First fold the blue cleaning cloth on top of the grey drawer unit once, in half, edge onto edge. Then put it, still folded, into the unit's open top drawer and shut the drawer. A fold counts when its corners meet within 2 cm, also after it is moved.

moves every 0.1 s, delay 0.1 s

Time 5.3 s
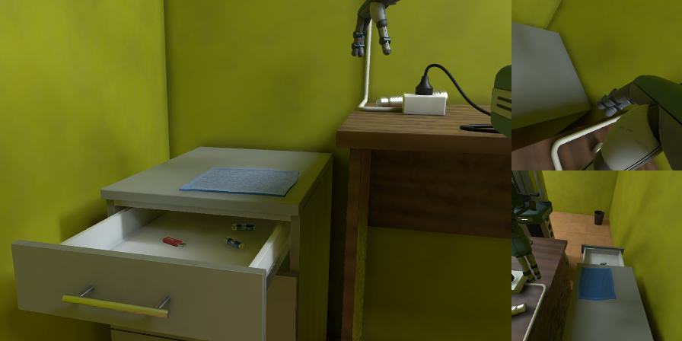C512 R561490511500600500469500595096t515488623i521606624m504606625e599400409

hold
Rm500498500
Ri498500500m500481499
Ri496500500m500456485
Ri495500500m501444462
Ri496500500m502457456
Rm502480467
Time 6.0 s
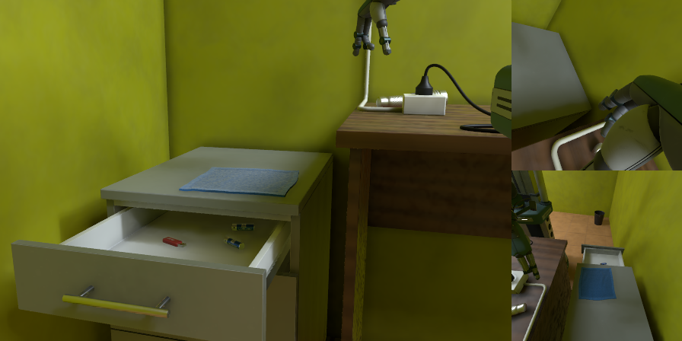C512 R561490511500600500469500595074t515488623i517605624m505549593e599400409

hold
Rm501498493
Rt500501501i500498501m500500495
R496502497500499500500t500511501i500483501
R489504491499498500500t500512501i500484501
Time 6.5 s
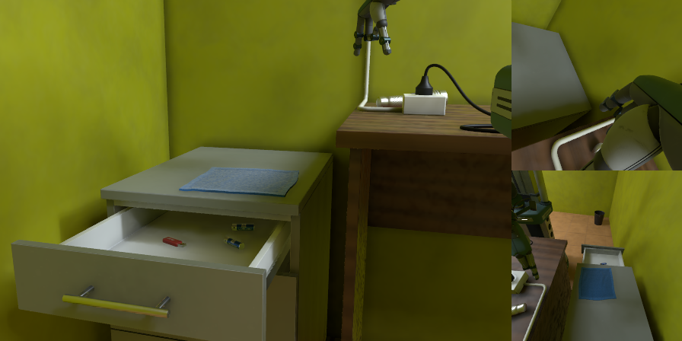C512 R561490511500600500469500595068t515489623i516601625m506544575e599400409

R478508483498497500500t500513501i500487500
R468512476497495501500t500509501i500489500
R462515471497494501500i499487500
R459515469497493500500t500503498i500487500
R459518468496493500500t500507499i500488500
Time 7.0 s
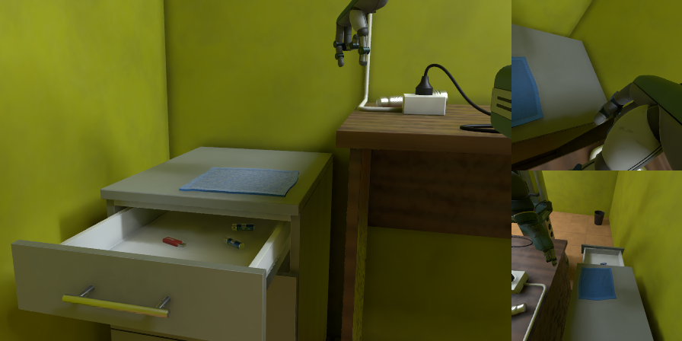C512 R544497498500600495460504591042t515504625i515578625m506544574e593400406

R460522468496494500500t500510500i500489500
R462528469497494500500t500511500i500495500
R466532470497494500500t500511500i500495500
R470537472497495500500t500510500i500498500
R475541474498496501500t500511500
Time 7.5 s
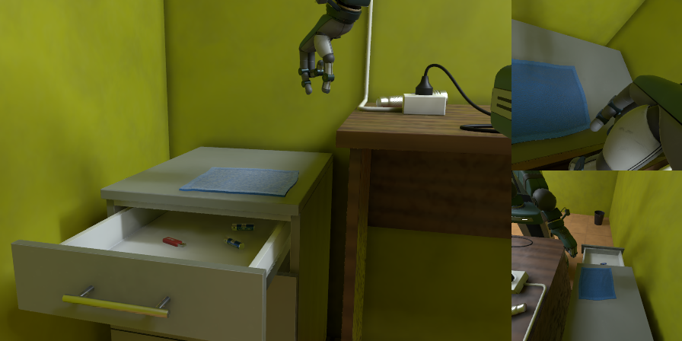C512 R526512482501599489450510586022t515519625i515568626m506544574e583404407

R478543476498496501500t500502499i500496499
R481542477498497500500t500505498i500492498m500500498
R485536481498497500500t500502500i500498500m500499500
R489525487t500506499i500497499m500500499
R493514493t500508499i501495499m500500497
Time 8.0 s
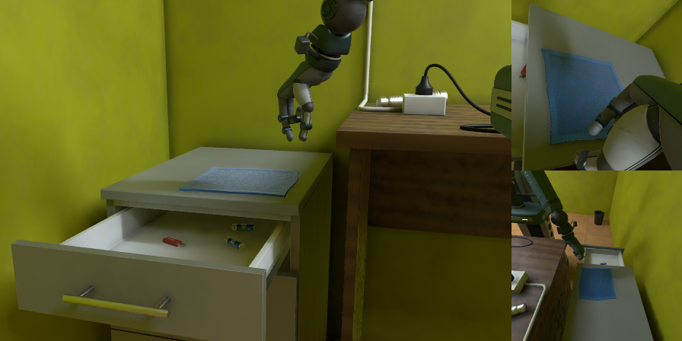C512 R517532472501599486445512583012t516526624i516563625m506543574e574412411

Rt499500500i500502500m500500501
R500501499500500500500t499498501i499505501
Rt500497501m500500502
Rm500500501
R498503502501499501500
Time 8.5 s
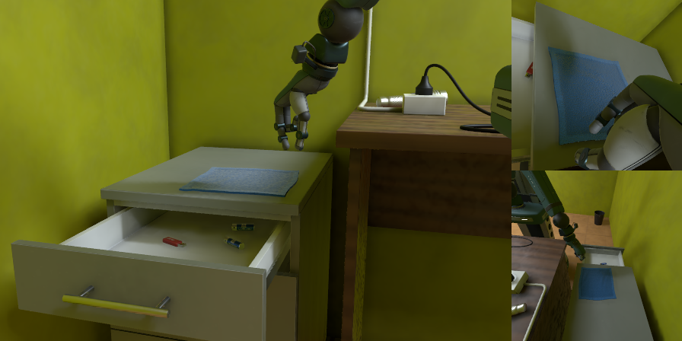C512 R516534471501599486445513582013t515527624i515566625m506543574e573413412

R494509505502499501500
R490519508504498502500
R486528511506496503500
R486532512507496503500
R488533511506497503500
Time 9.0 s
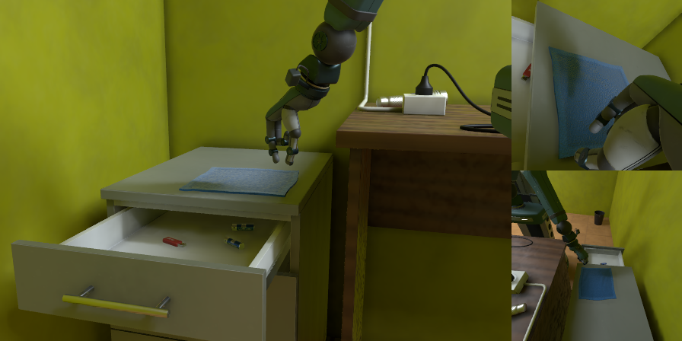C512 R510545476498600494440504580013t515527624i515566625m506543574e568423417

R492529507504498502500
R496522503
R499513500
hold
hold
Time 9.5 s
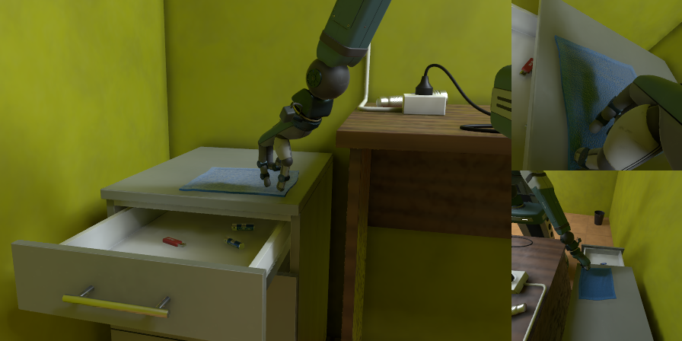C512 R508555478497600497439500579013t515527624i515566625m506543574e564431421

Rt500498500i500502500
R501501500t500497500i500503500
R501504500
R501505501
R501505501
R500505500
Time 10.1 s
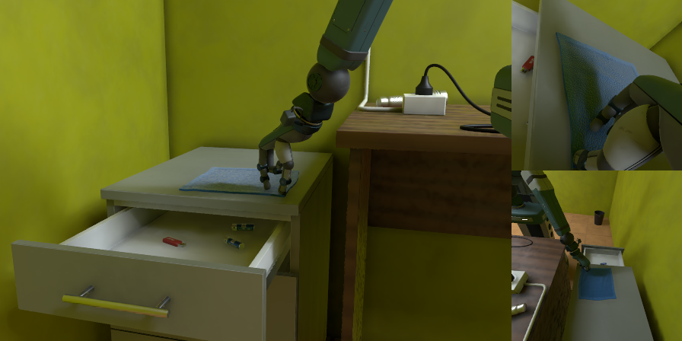C512 R509557478497600497439500579016t515524624i515569625m506543574e564432421

R500506500
R500508500
R500500500
Rt500504500i500499500m500500499
Rt501507499i501494499m500500497
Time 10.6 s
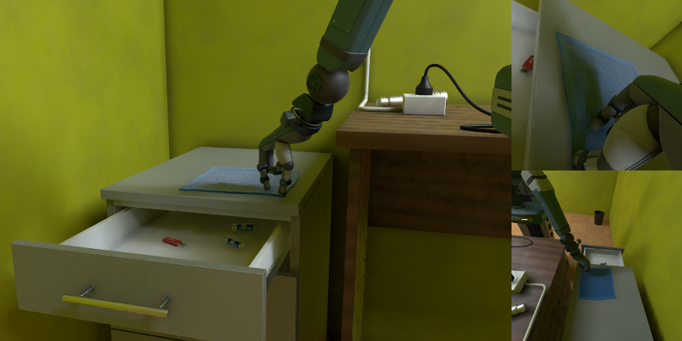C512 R508557478497600497439500579016t515524624i515568625m506543574e564432421

Rt501509499i501493499
Ri501493499m500500497
Rt500506499i500495499m500500497
R501501499t500505499i500495499m500500497
Rt500505499i500495499m500500497
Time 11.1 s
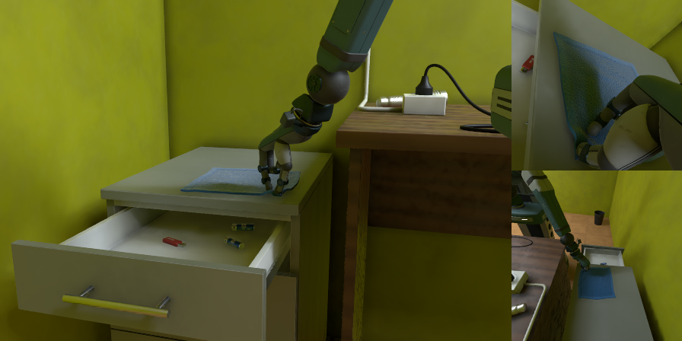C512 R508557478497600497439500579002t516534623i516560624m506543569e564432421

R500502500t500504499m500500497
R500503500t500504499i501496499m500500497
Rm500500497
Rm500500497
R500503500t500503500i500497500m500501498
R500504500m500501498
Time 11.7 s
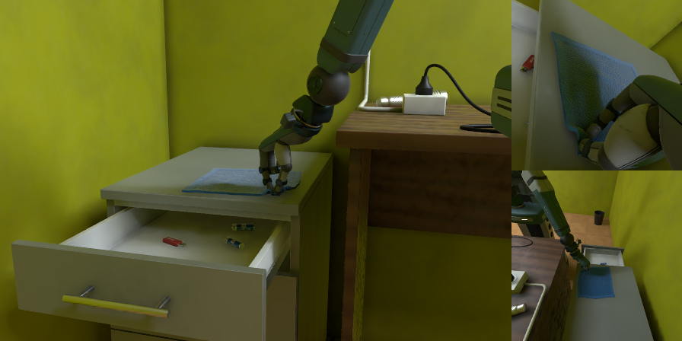C512 R508558478496600497439500579000t516537622i517556623m507543564e564433422

hold
R501504499500500500500t500505499i500496499m500501499
hold
hold
R499495502499498498500t500505499i501495499
R497490505498497495500
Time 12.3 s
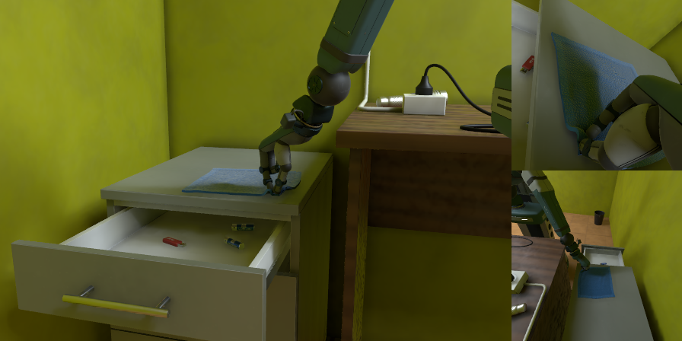C512 R508557478497600497438501579000t516538623i516556624m507545563e564432421

R494484509498496494500
R492480512497496494500t500506498i501494498
R488480518496498494500
R486484523495500495500
R487488527496501496500
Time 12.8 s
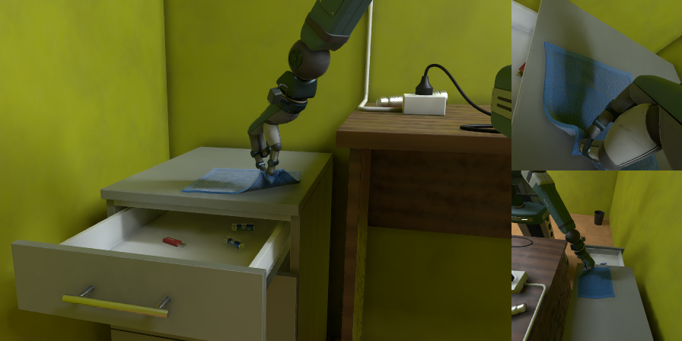C512 R503548486508599490435513575000t516538623i517555624m507545563e564433422

R489492529497502497500
R490496531
R492498531499502500500
R497501531500503500500
R501502532502503501500
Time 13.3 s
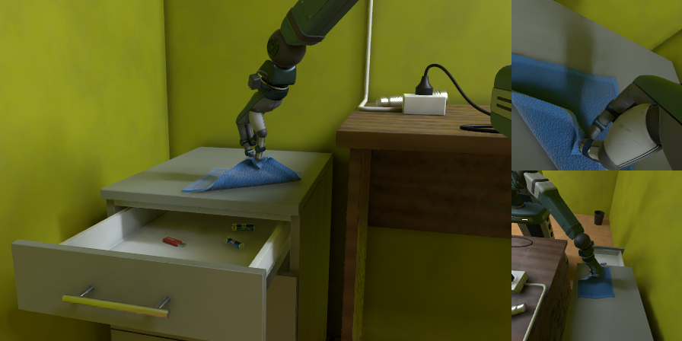C512 R499546502511598486439517577000t516538623i517555624m507545563e562447428

R504504532503504502500
R506504531503504503500
R508504529503504503500
R510503528504503503500
R510502526504503503500
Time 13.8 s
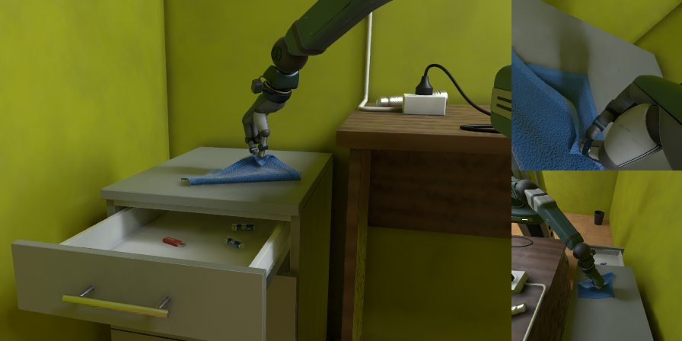C512 R502548519506599491444511582000t516538623i517555624m507545563e565460434

R510502524504503503500
R510502517503502502500
R512501510501502500500
R512500499499501499500
R510501489497500498500
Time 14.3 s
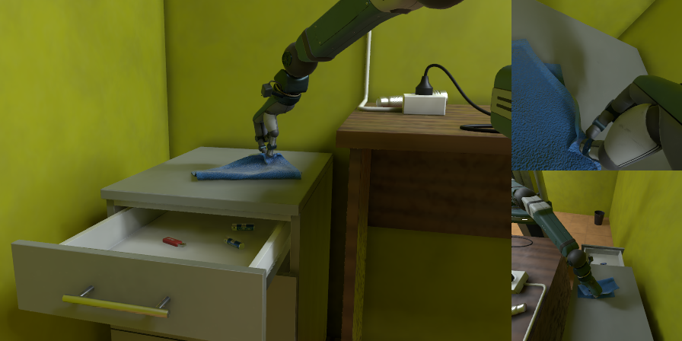C512 R508549526504600494447508584000t516538623i517555624m507545563e568463436

R508500485496500497500
R507500487496500497500
R504500493497500498500
R502500497
hold
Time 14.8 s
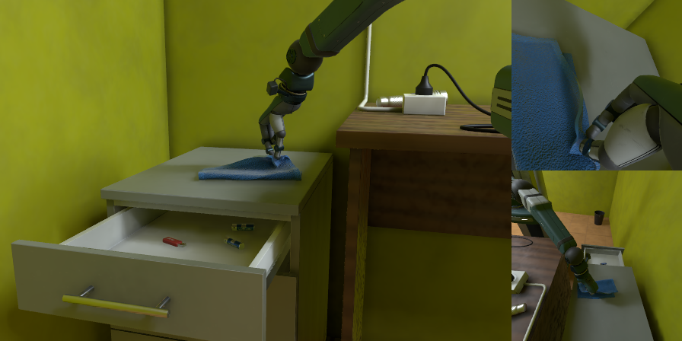C512 R511549520508599488447514584000t516538623i517555624m507545563e569458436

hold
R497498506502499500500
R494497512503497500500
R495497515505498501500
R497497516506499502500
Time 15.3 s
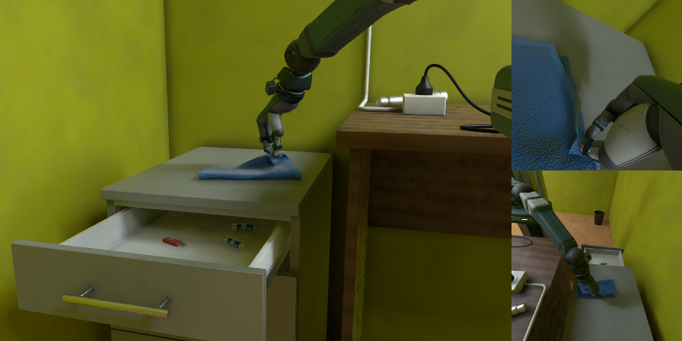C512 R509548525507599493445510583000t516538623i517555624m507545563e568462436

R498498515505500503500
R499500512504500502500
R500500507503500502500
R501499503
hold
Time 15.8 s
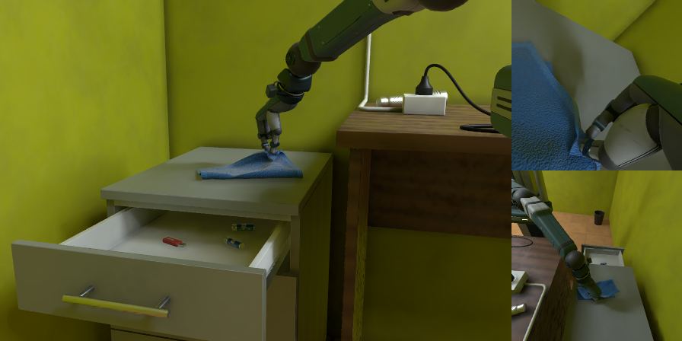C512 R509547530504600499445503583000t516538623i517555624m507545563e569466437

R500500500500500500500
R500500500
R501499500
R506500497498500499500
R511500493496501498500
R512500490496501497500
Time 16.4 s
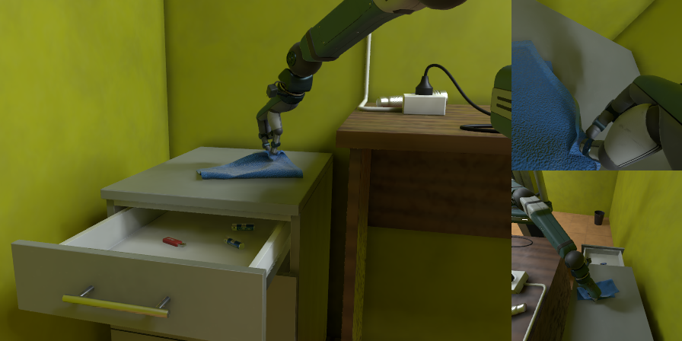C512 R510548529505600497445505583000t516538623i517555624m507545563e570463437

R510500489496500497500
R506499493
hold
hold
R500500499
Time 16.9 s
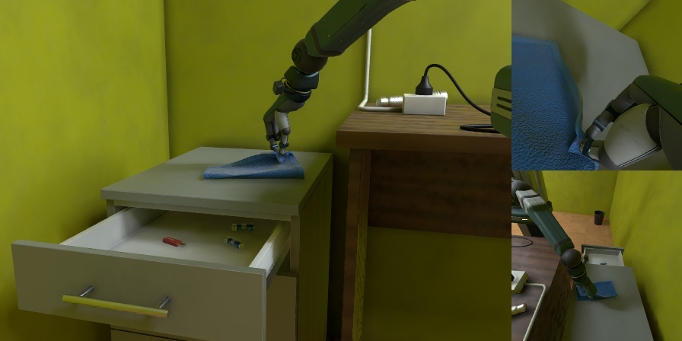C512 R514547526508599493446510583000t516538623i517555624m507545563e570459437

hold
hold
R500499494499500500500
R500498488498500499500
R501496485498499499500
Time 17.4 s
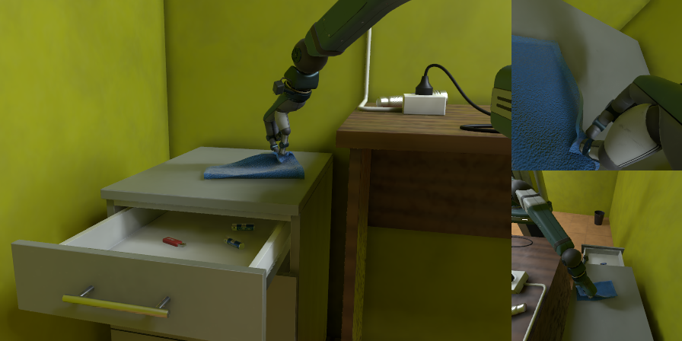C512 R514547524508599492446511583000t516538623i517555624m507545563e570456436

R501495484
R501495483499499499500
R502496483499499499500
R503499485
R504502487
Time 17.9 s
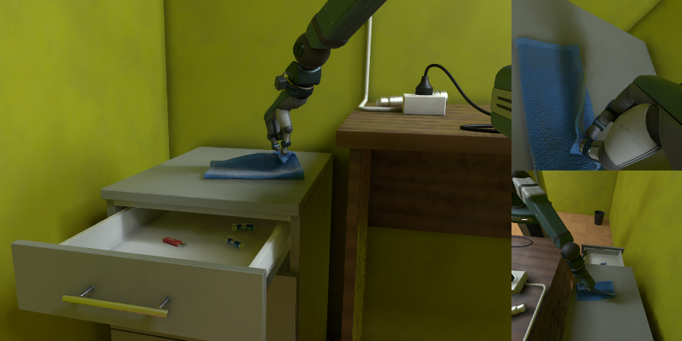C512 R515545515510599490444514582000t516538623i517555624m507545563e570446433

R504508494
R503513501
R503515505
R502513504
R501507502
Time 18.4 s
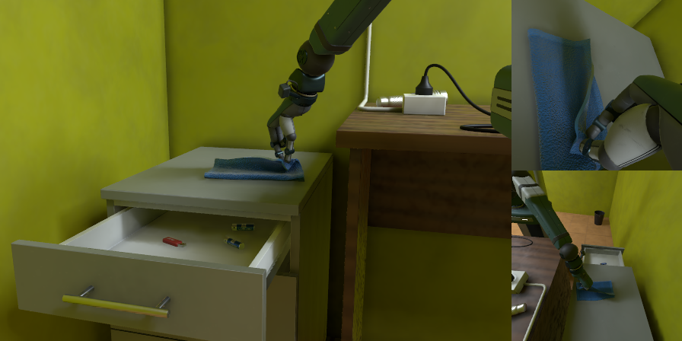C512 R516551514510599490444514582000t516538623i517555624m507545563e570448434

hold
hold
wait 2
Rt500502499i500498499m500500502
Rt500494501i499506501m500500504
Rt500489501i499512501m500497508
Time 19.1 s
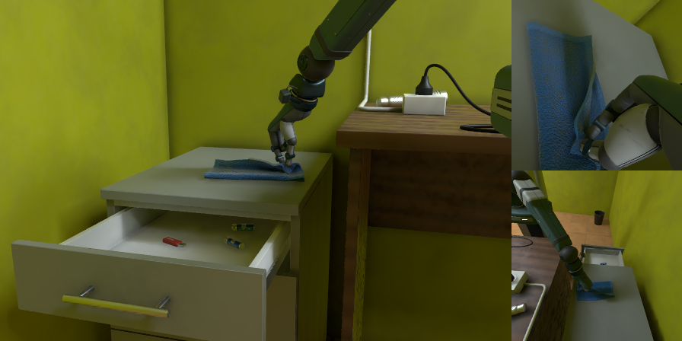C512 R517552514510599490444514582000t515537623i516556624m507545564e570449434

Rt500488501i499512501m500499506
hold
Rm500500502
Rm500500502
hold
Rm500500502
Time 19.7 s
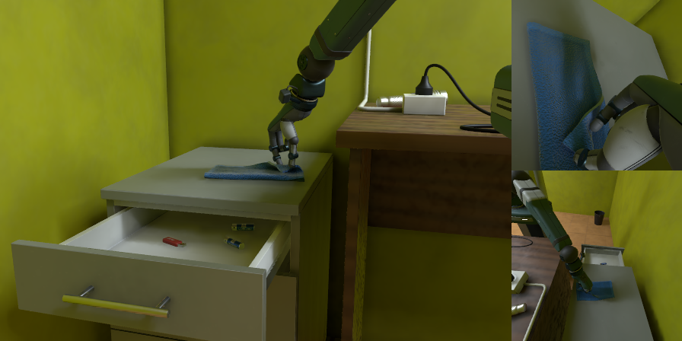C512 R517552514510599490444514582016t515525624i515569625m507543572e570449434

R500499501m499500503
R500493502t500504499i500496499m500500501
R501486502t501509499i501493499m500501498
R501484500503497500500t501510498i501491498m500500497
R500486498506493499500m500500497
R499489496508489498500t499494501i499506501m500500502
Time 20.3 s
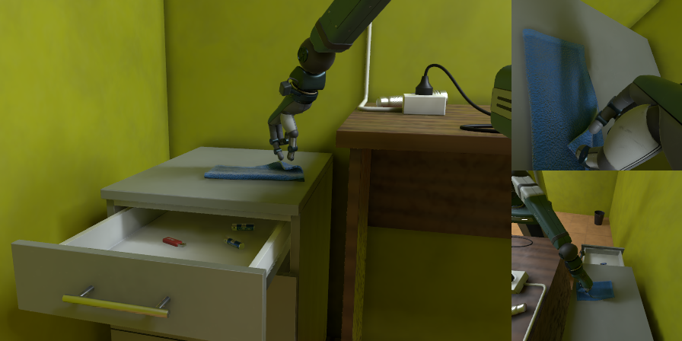C512 R517547515510599493442512580004t516533623i516561624m506543571e571444433

R500493494509488497500t499491502i499508502
R500495493510487497500m500500502
R499495493510487497500m500500502
R499495493510488497500
R500496493511488497500
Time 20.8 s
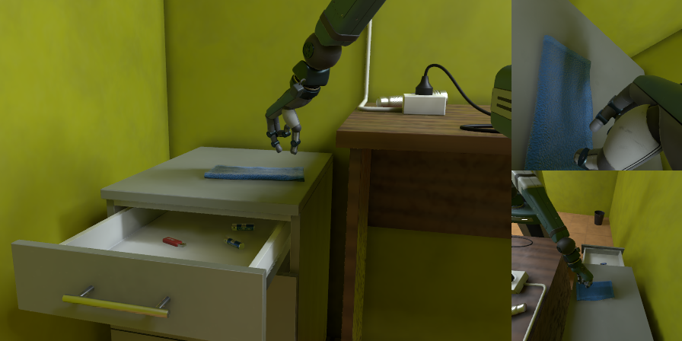C512 R516543512515598514425502566015t515525624i515568625m507543574e571436429

R500496494510489497500
R500497494509490497500
R500497495507492498500
R500498496505495498500
hold
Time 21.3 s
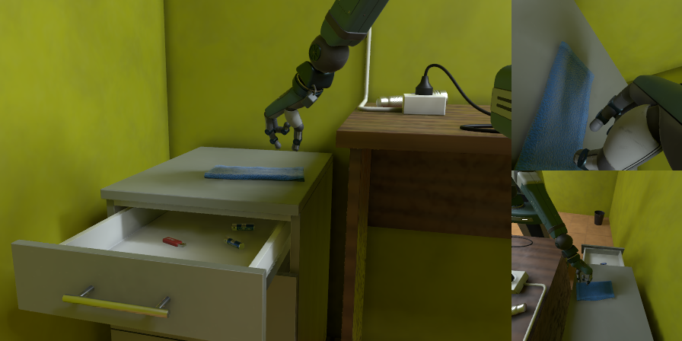C512 R516541510516593533415496552016t515525624i515568625m507543574e571432427

R500500500501499500500
hold
R500500500
Rt500497500i500503500
R501503503501499499500
R502507508503497497500
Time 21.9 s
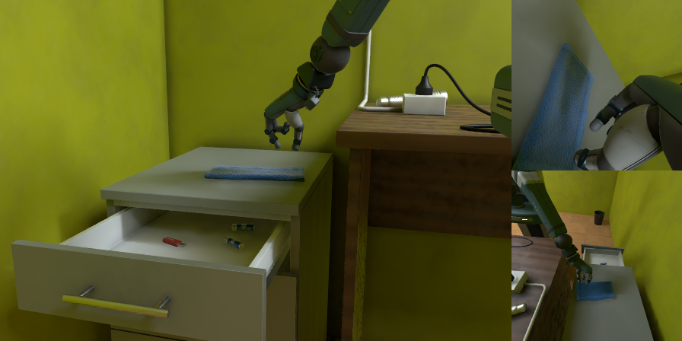C512 R516541510516592535414496550017t515524624i516570625m507543574e571432427

R504513514506494495500
R505518519509492494500
R505522520510492494500
R505524518509493494500
R503522511505495496500
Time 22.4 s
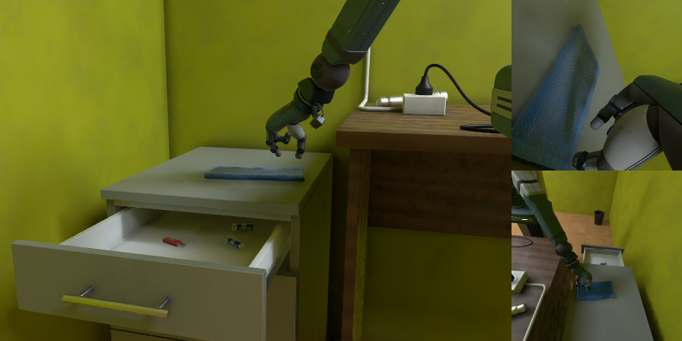C512 R519550519520585549408499539020t515522624i515571625m507543574e570443432

R501518504
R501510501501500500500
R501503500
hold
hold
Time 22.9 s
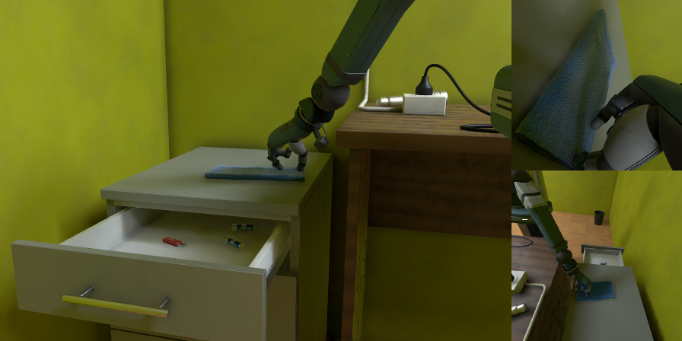C512 R519556521520583552407500536020t515522624i515571625m507543574e570448434

Rt500505500i500495500
R500501499t500506500
R500502499
R500503500t500505500i500495500
R500503500t500504500i500495500
Rt500504500i500494500
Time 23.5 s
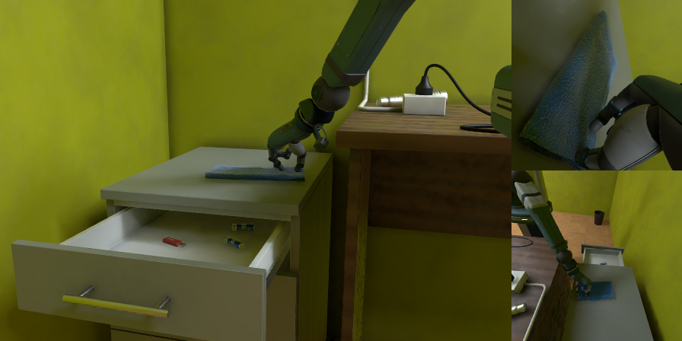C512 R519557521520583552407500536011t515528624i515566626m507543574e570448434

R500502500t501504500i501494500
R500503500t501505500i501493500
Rt501505500i501493500
Rt501505500i501493500
Rt501506500i501492499
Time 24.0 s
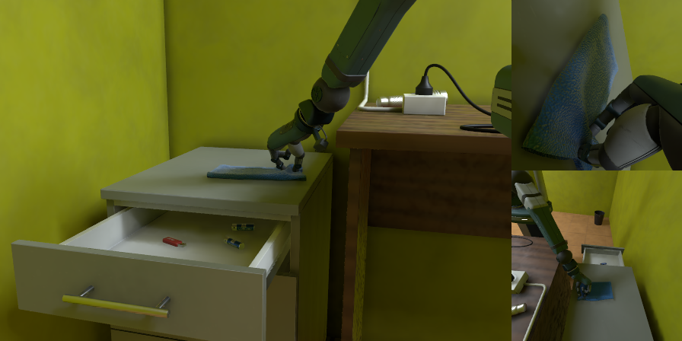C512 R519557521520583552407500536003t514533625i516559627m507543574e570448434

Rt501506500i501491499
Rt501507500i500495499
Rt502509499
Rt502507498i501492498
Rt502511496i502488496m500500498
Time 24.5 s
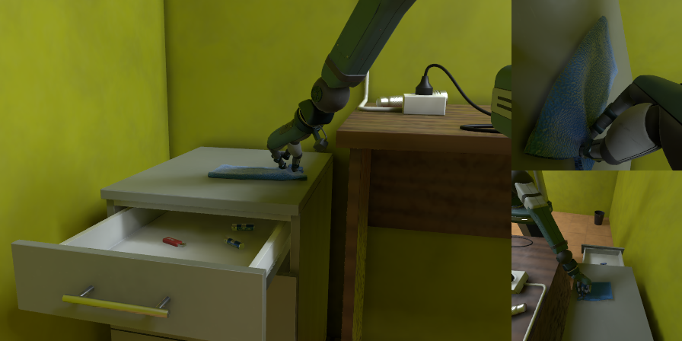C512 R519557521520583552407500536000t513536626i516557627m507543574e570448434

Rt503514495i503483495m500500497
Rt503515495i503484494m500500497
Rm500500497
Rm500500497
Rm500500497
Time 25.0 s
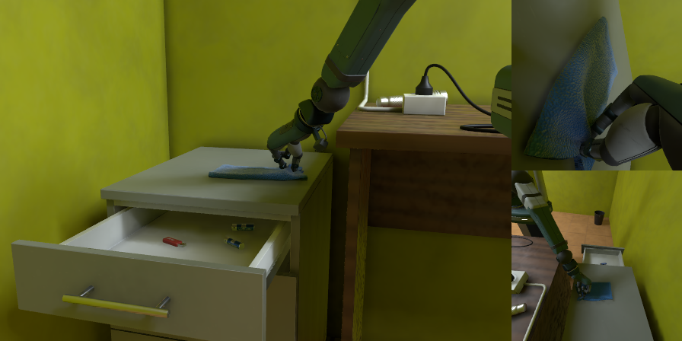C512 R519557521520583552407500536000t514537625i516555626m507543569e570448434

Rm500500497
Rm500500497
R500499500500500500500m500500497
R500494500m500500497
R499486500m500500497
R495475497500499499500m500501498
R489465495500497499500m500501498
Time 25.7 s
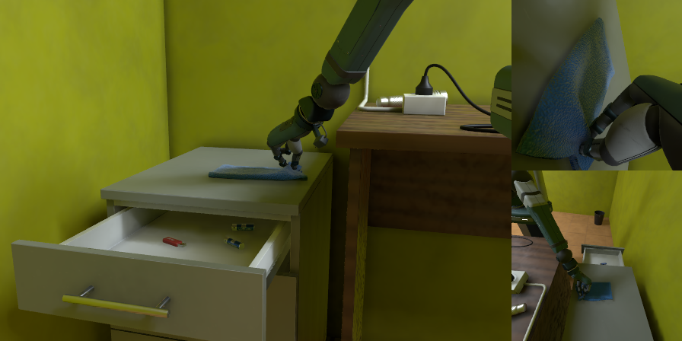C512 R519552521520583552407500536000t514537625i517555626m507544564e570444432

R483459493501496499500m500501499
R479457490502495499500m500501499
R475457487502494499500
R471459485501494499500
R468463482501493499500
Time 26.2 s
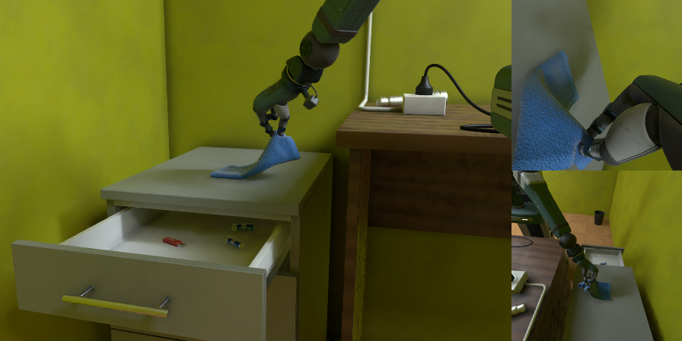C512 R508530516517581556404501527000t514537625i517555626m507545563e569431424

R466466479501493500500
R463470476501493500500
R461474475500492500500
R461478472500492500500
R461481469500492500500
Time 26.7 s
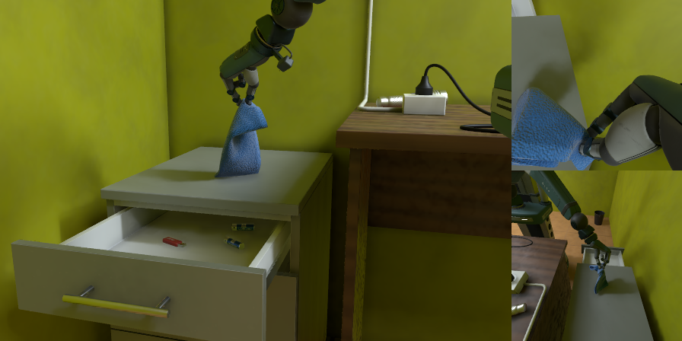C512 R486513503509580559401501513000t515537625i517555626m507545563e564425416

R461484466500492500500
R461489464500492500500
R462494462500492500500
R463497461500492500500
R465500460500492500500
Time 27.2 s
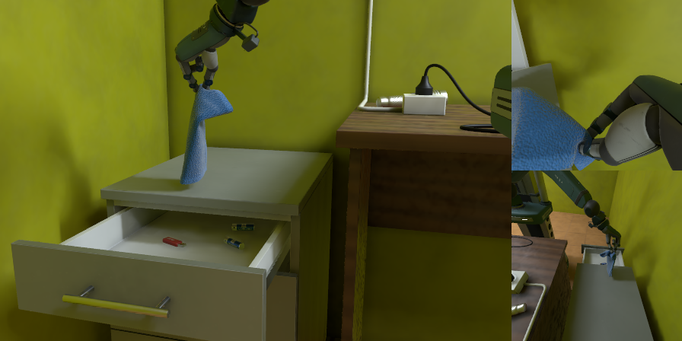C512 R467508486501580560400502499000t515537625i517555626m507545563e557424408

R467503460500492500500i502484495
R470506461500493501500
R472509462500493501500
R475511463500493500500
R477513465500494500500
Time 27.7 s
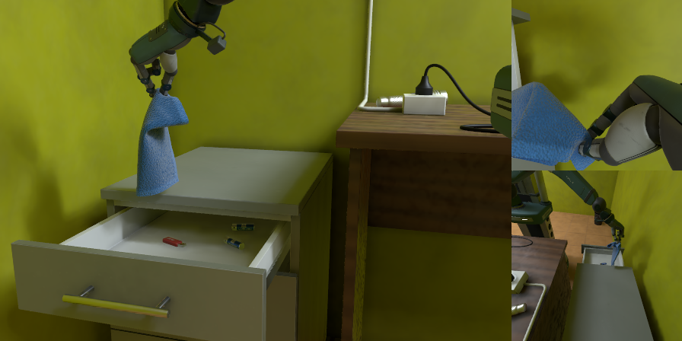C512 R451511466493580560401501486000t515537625i516554626m507545563e550427401

R480514467500495500500
R481515467500495500500
R482515468500495500500
R483516469500495500500
R486513474500496500500
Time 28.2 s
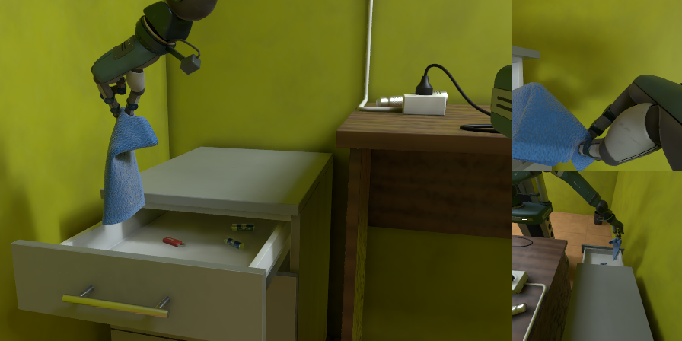C512 R440519449487580558403502476000t515537625i516554626m507545563e544433395

R490509481500497501500
R494505489500498501500
hold
hold
R500499499
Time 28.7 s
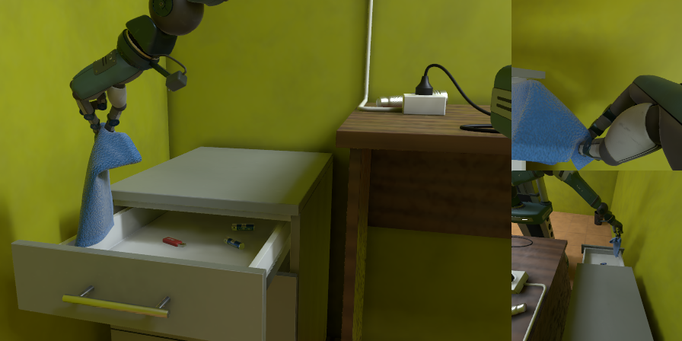C512 R436522443484580558404501472000t515537625i516554626m507545563e542434394

hold
hold
hold
hold
hold
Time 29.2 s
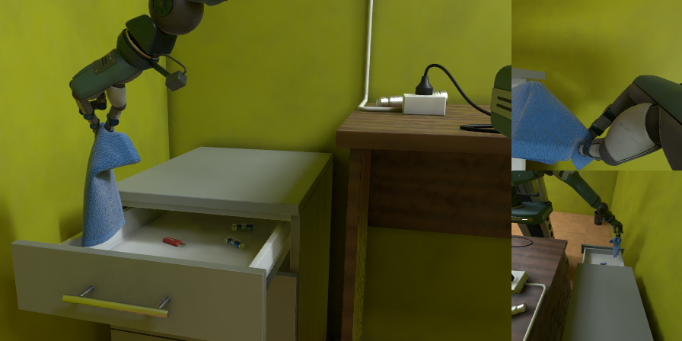C512 R436522443484580558404501472000t515537625i516554626m507545563e542434394

hold
hold
hold
hold
hold
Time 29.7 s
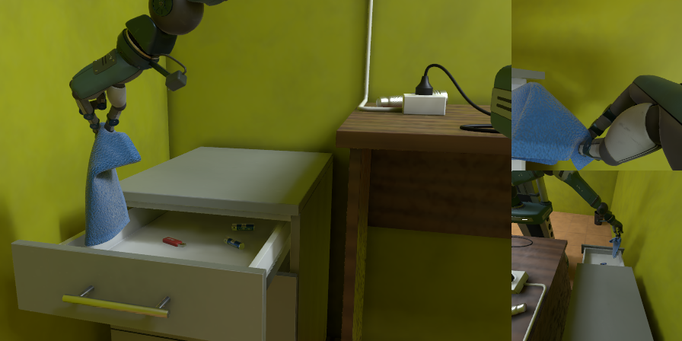C512 R436522443484580558404501472000t515537625i516554626m507545563e542434394

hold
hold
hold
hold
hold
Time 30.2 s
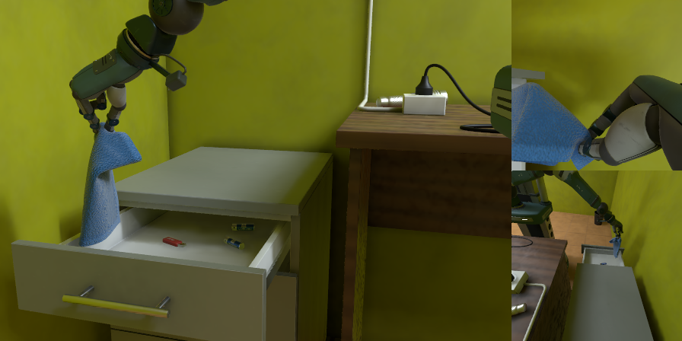C512 R436522443484580558404501472000t515537625i516554626m507545563e542434394

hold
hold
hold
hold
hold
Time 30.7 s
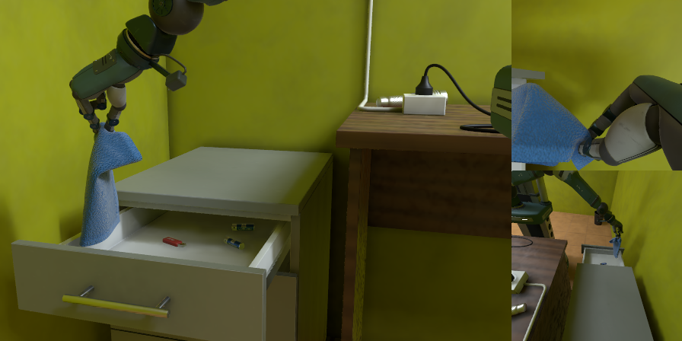C512 R436522443484580558404501472000t515537625i516554626m507545563e542434394

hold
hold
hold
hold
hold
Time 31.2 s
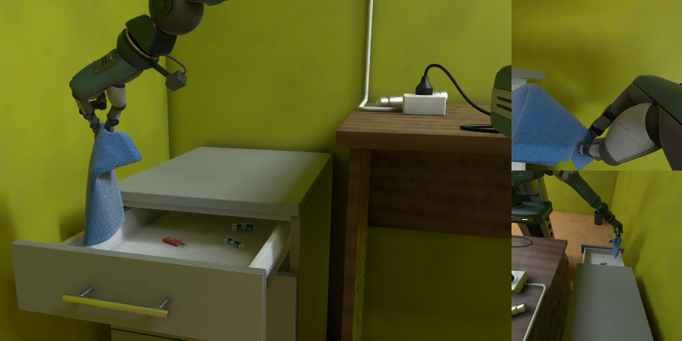C512 R436522443484580558404501472000t515537625i516554626m507545563e542434394

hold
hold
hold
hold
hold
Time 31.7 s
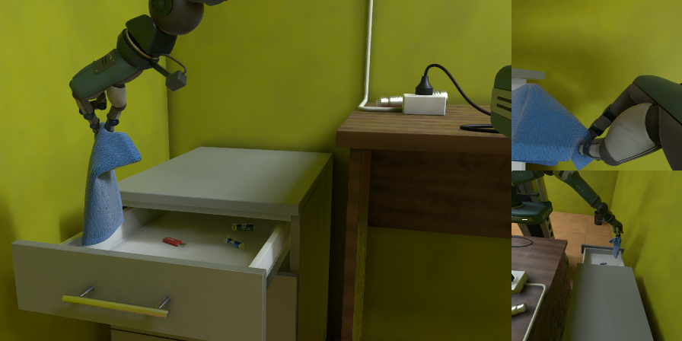C512 R436522443484580558404501472000t515537625i516554626m507545563e542434394

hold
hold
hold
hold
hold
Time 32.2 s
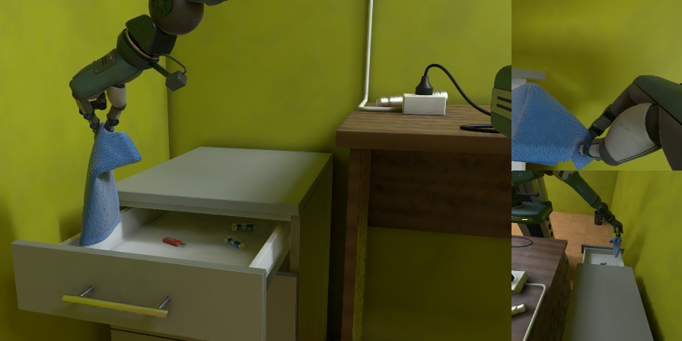C512 R436522443484580558404501472000t515537625i516554626m507545563e542434394

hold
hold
R501509499
R501519499
R502527499
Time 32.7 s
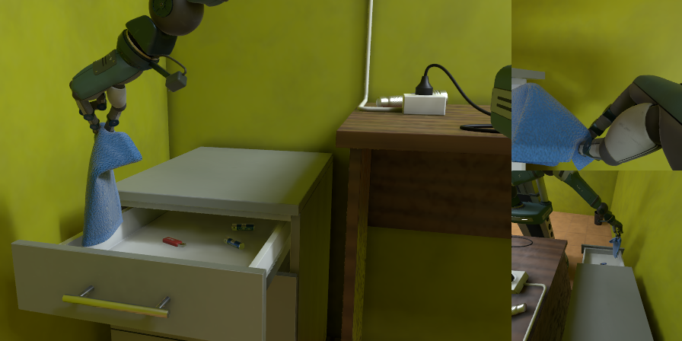C512 R436525442484580558404501472000t515537625i516554626m507545563e542436394

R504531499
R509531499500501500500
R514529500499501500500
R520526501498502500500
R524522503498503500500
